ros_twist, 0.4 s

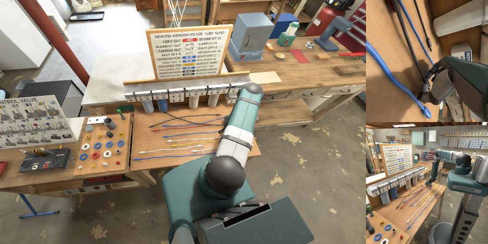R 444 -386 -1, -10 -46 -88, 98 -21 0, 10, tips 17 27 106, 18 60 107, 6 43 75. Base. Head -18 58. Camera 5 152 980, 50 -16 -85, -31 -95 0

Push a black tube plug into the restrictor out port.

twist: {linear: {x: 0.000, y: 0.000, z: -0.002}, angular: {x: 0.00, y: 0.00, z: 0.00}}
gripper: {position: 0.007}
thumb: {thumb_x: 0.000, thumb_y: 0.000, thumb_z: 0.000}
index: {index_x: 0.001, index_y: -0.014, index_z: -0.001}
middle: {middle_x: 0.000, middle_y: 0.000, middle_z: 0.000}
cmd_vel: {linear: {x: 0.000, y: 0.000}, angular: {z: 0.000}}
head: {pan: 0.00, tilt: 0.00}
